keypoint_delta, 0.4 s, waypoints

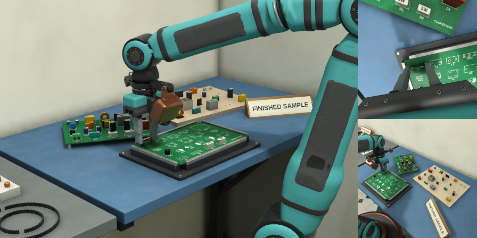R -91 548 1452, 0 100 0, 71 0 71, 39. Base. Camera 601, 0 33 95, 100 1 0

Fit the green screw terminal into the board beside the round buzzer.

R518470539510501518491501482 B500500500
